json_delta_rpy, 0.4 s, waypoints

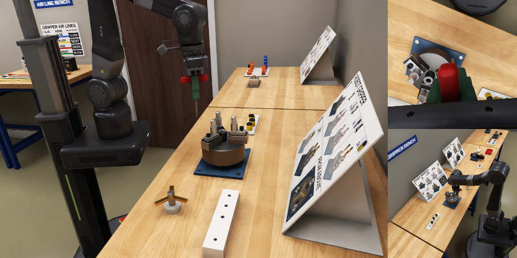R 404 -181 220, 0 0 -100, -18 98 0, 17. Base. Camera 459 -1055 495, -7 91 -41, 100 4 -8

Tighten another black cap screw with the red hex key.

{"arm": {"position": {"x": 32.6, "y": 4.7, "z": -1.8}, "rotation": {"roll": -0.1, "pitch": -0.3, "yaw": 46.3}, "grip": 0.00}, "base": {"forward": 0.0, "left": -0.1, "turn_left": 0.0}}
